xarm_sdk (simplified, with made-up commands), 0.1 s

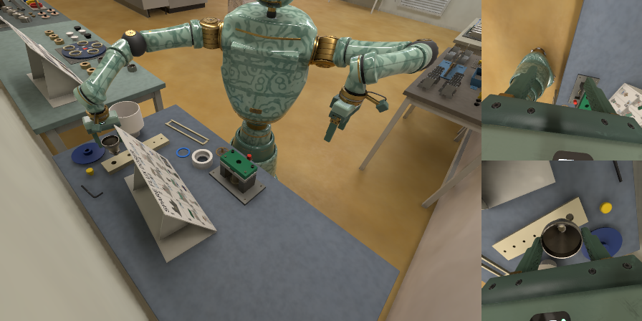R 531 -513 138, 1 -1 -100, 70 -71 1, 66. L 435 300 328, 0 0 -100, 86 -51 0, 81. Base. Camera 1089 104 792, -68 -11 -73, -23 97 7
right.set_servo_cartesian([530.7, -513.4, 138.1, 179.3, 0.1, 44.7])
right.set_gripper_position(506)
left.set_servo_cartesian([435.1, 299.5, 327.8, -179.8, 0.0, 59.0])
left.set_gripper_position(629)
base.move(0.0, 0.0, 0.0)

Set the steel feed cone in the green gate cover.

right.set_servo_cartesian([497.2, -469.1, 168.6, 179.9, -0.2, 45.2])
right.set_gripper_position(429)
left.set_servo_cartesian([434.7, 299.8, 328.0, -179.9, -0.1, 59.0])
